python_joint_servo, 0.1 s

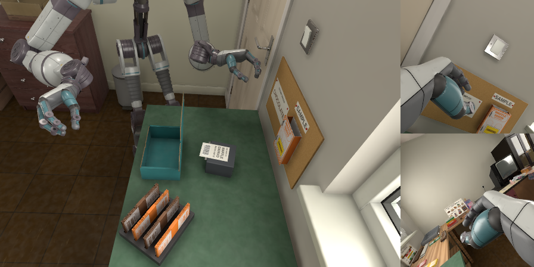R joints 7 46 1 131 -26 -56 134, 640 -431 1040, 93 18 -31, 27 -93 26, 16, tips 22 40 153, 30 76 155, 6 77 155. L joints 18 18 -22 135 -60 -76 117, 608 254 1048, 95 7 -30, -4 -94 -35, 31, tips 22 -32 153, 30 -83 154, 6 -83 155. Torso joints 492. Base. Camera 1272 -337 1570, -61 35 -71, 44 90 7
right.servo_j([0.114, 0.795, 0.023, 2.290, -0.461, -0.985, 2.337])
right.gripper.move(0.016)
right.move_thumb(0.022, 0.040, 0.153)
right.move_index(0.030, 0.076, 0.155)
right.move_middle(0.006, 0.077, 0.155)
left.servo_j([0.313, 0.306, -0.381, 2.363, -1.054, -1.334, 2.037])
left.gripper.move(0.031)
left.move_thumb(0.022, -0.032, 0.153)
left.move_index(0.030, -0.083, 0.154)
left.move_middle(0.006, -0.083, 0.155)
torso.move(0.492)
base.move(0.000, 0.000, 0.000)

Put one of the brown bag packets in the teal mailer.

right.servo_j([0.115, 0.796, 0.022, 2.289, -0.461, -0.984, 2.338])
right.move_thumb(0.022, 0.040, 0.154)
left.servo_j([0.314, 0.305, -0.381, 2.361, -1.055, -1.335, 2.037])
left.move_thumb(0.022, -0.032, 0.152)
base.move(-0.004, -0.021, 0.027)
